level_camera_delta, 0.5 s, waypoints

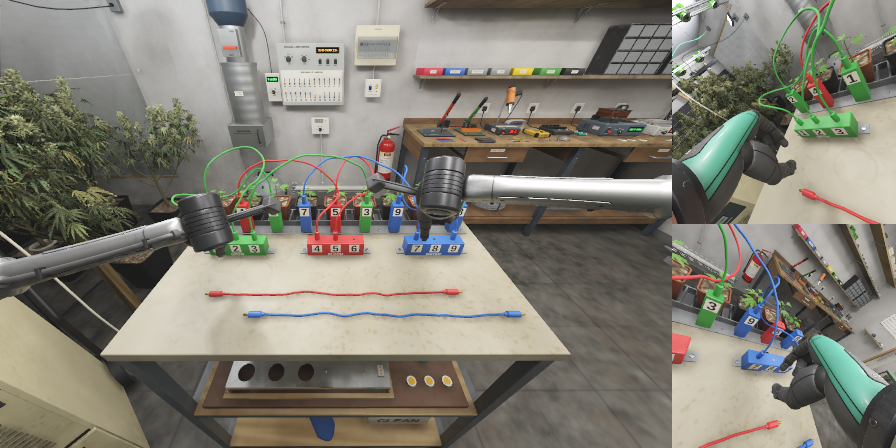R 204 303 402, 14 98 16, 45 -21 87, 12, tips 15 28 124, 15 67 126, 6 43 74, -10 40 66, -21 39 60. L -261 323 372, -22 95 22, 58 31 -76, 12, tips 15 -27 124, 15 -66 126, 6 -43 74, -10 -40 66, -21 -39 59. Base. Head 0 28. Camera 450, 0 58 81, 100 0 0

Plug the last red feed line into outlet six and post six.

R540548477471468447501t500500500i500500500m500500500l500500500 L491522488461536545501t500500500i500501499m500500500l501500499 B500500500
